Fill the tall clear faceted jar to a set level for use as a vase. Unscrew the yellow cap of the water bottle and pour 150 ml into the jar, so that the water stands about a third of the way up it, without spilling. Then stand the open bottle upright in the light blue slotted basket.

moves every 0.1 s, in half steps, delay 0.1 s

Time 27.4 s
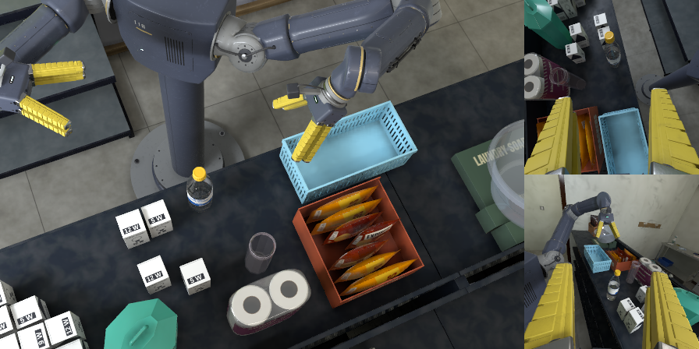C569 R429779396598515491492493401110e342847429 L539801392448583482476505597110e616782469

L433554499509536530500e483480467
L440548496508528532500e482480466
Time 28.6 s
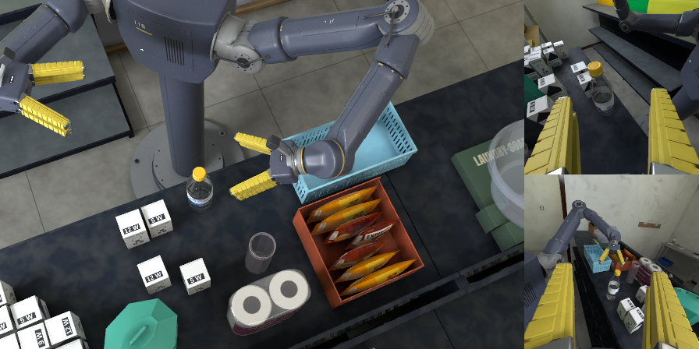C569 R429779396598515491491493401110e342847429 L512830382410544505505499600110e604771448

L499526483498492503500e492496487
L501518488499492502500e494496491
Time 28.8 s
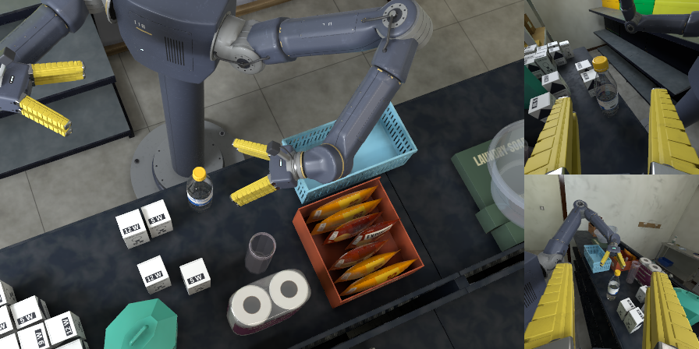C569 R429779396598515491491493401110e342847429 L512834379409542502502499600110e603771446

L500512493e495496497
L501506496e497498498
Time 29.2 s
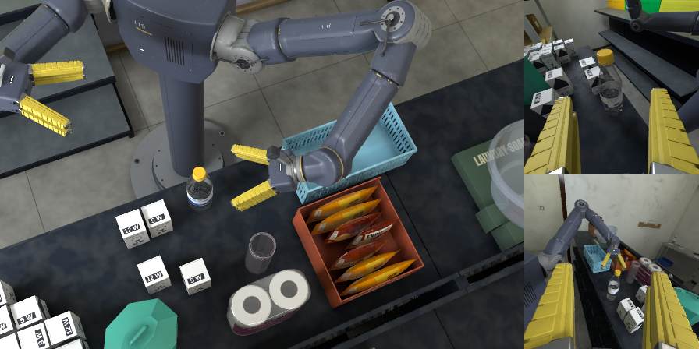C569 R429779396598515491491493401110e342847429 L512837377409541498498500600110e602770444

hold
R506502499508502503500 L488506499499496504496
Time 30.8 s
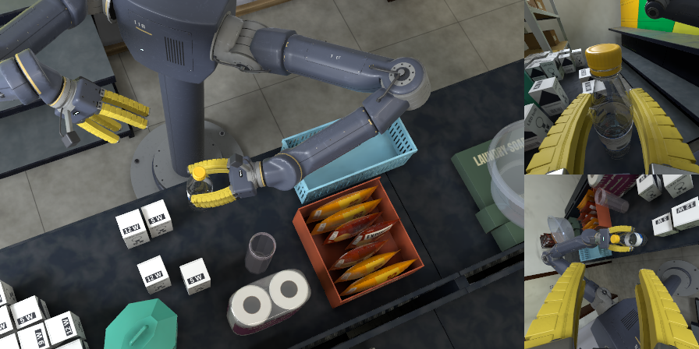C569 R456792387572569492431572507079e358812423 L487847375404526488487499599057e610796424

R546520485553560521494
R544520484549564523500
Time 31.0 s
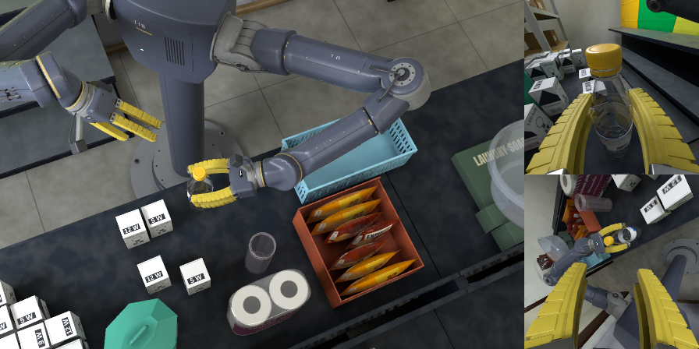C569 R461794386564576493430562536075e364805423 L487847375404526488487499599056e610796424

R544520484547566524495
R546520485542568523500
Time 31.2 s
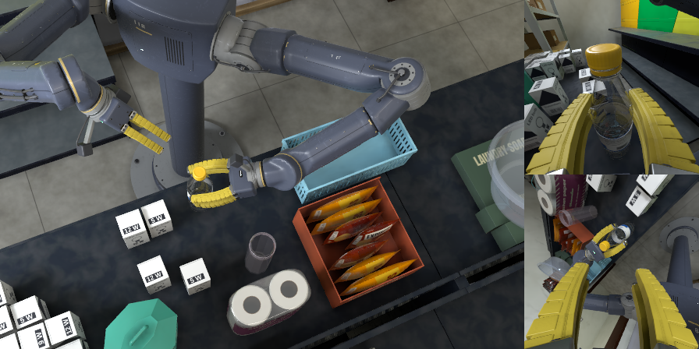C569 R466796384555583493437547563070e371799422 L487847375404526488487499599056e610796424

R545520487539568524494
R543520485535570523500e583460498
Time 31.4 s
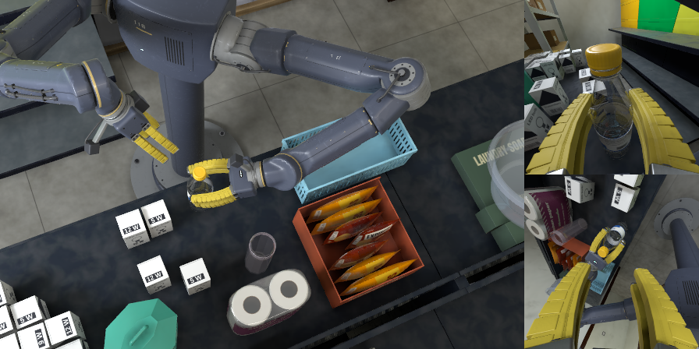C569 R471798382546588494453530583065e378794422 L487847375404526488487499599056e610796424

R543520485532574524495e588464498
R542524484528574526500e587466503
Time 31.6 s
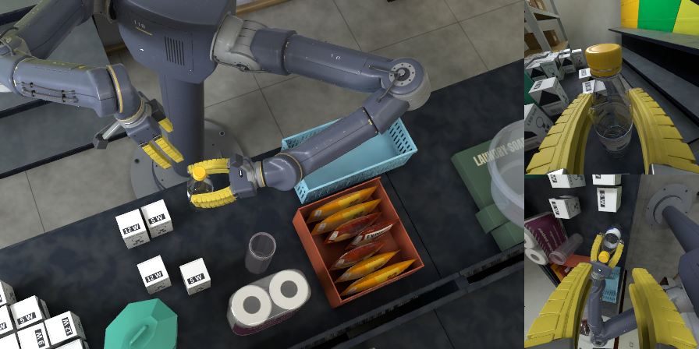C569 R476801381537593495475515596060e387789421 L487847375404526488487500599056e610796424

R540528486526576527493 L500500500
R539536488518576527500
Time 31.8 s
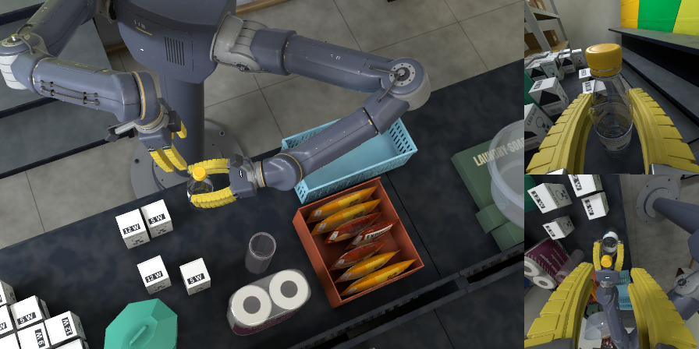C569 R481804379524597497509501600052e401784422 L487847375404526488487500599056e610796424

R538542487514576526494
R537544488511570524500
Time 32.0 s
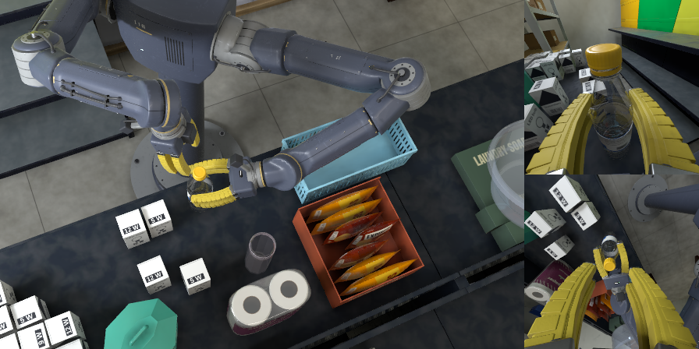C569 R484808378515599498530498595049e406783422 L487847375404526488487499599056e610796424

R533542490508558520497
R524532492504542515500
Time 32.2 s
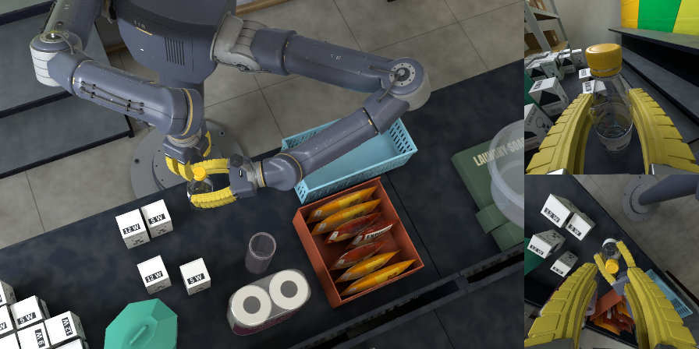C569 R489813376505600499557498582044e419783422 L487847375404525488487499599056e610796424

R516520494502526511500
R507510497501512506500
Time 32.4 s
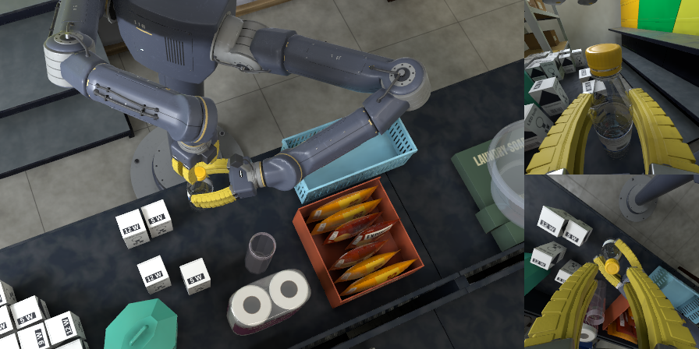C569 R490815376501600500564499577044e421783422 L487847375404526488487499599056e610796424

hold
hold
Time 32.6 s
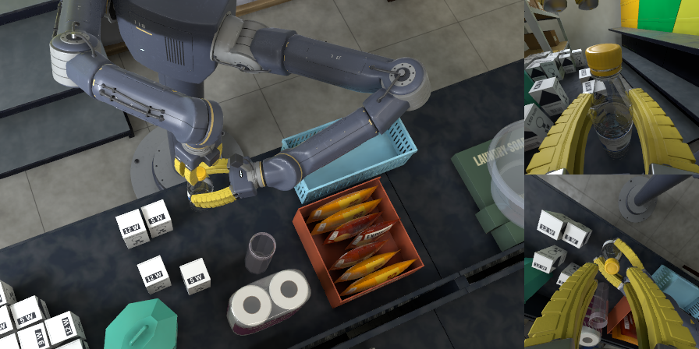C569 R491816376500600501567500574044e424783423 L487847375404526488487499599056e610796424

hold
R503512499
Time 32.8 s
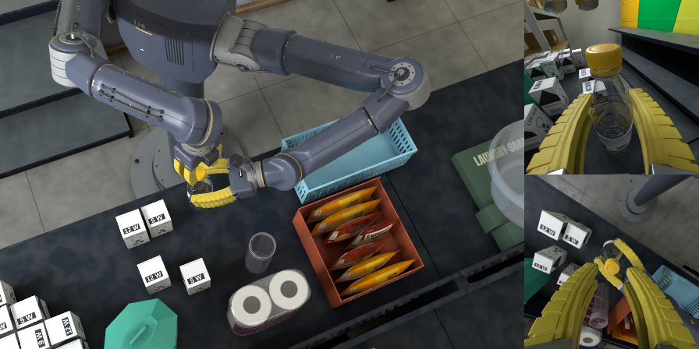C569 R491816376500600500567500574044e424783423 L487847375404526488487500599056e610796424

R502526501500500500497
R501538503
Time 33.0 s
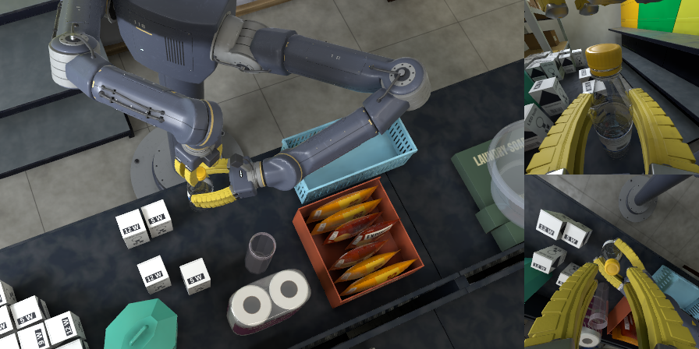C569 R491819376500600500567500575044e423785422 L487847375404526488487500599056e610796424

R501540503500500500495
R500532500
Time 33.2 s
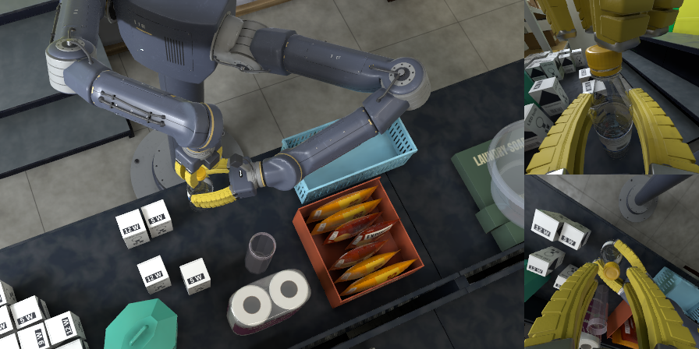C569 R491822376500600500567500575042e422786421 L487847375404526488487500599056e610796424

R500520500
R500510500
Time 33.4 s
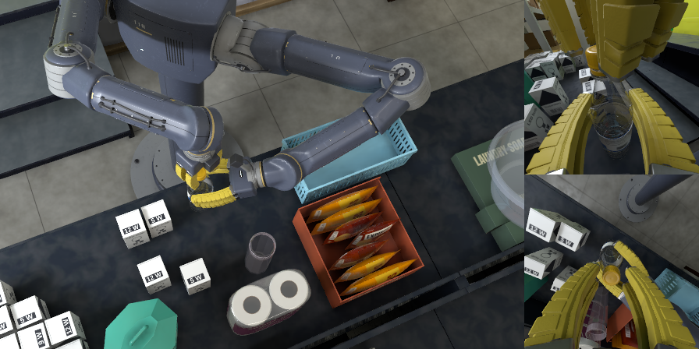C569 R491825376500600500567500575040e421789419 L487847375404526488487500599056e610796424

hold
hold
